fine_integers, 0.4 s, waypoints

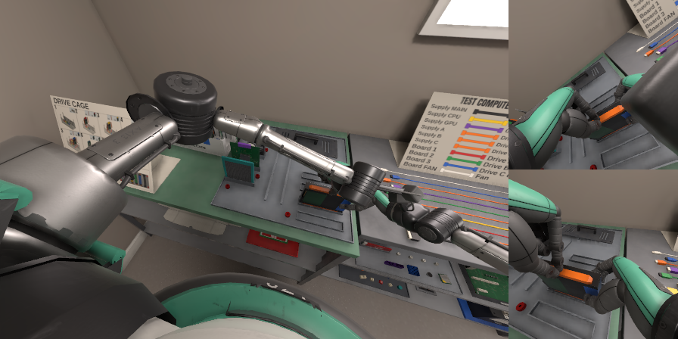R 432 -174 69, 0 61 -79, 100 1 2, 21, tips 16 29 124, 24 64 125, 5 65 125, -10 43 56, -22 42 51. L 422 -118 134, 9 -1 -100, -100 -4 -9, 0, tips 15 -36 125, 18 -46 124, 7 -44 69, -10 -41 61, -21 -40 55. Base. Head 17 49. Camera 83 24 564, 61 19 -77, 28 -96 -1
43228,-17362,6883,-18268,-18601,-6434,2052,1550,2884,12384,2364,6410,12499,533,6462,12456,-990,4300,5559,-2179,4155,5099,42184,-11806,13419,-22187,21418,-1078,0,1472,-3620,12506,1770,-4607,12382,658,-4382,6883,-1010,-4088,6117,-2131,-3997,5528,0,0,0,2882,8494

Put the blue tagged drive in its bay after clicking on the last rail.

43383,-17403,6754,-18267,-18538,-6382,593,2048,5164,11592,2205,5300,12165,505,5249,11950,-1011,4243,5597,-2142,4155,5107,41932,-11893,13753,-22227,21519,-648,0,1556,-3606,12429,1632,-5701,12526,656,-4386,7316,-1009,-4090,6378,-2134,-3942,5852,1,-59,-6,2874,8468
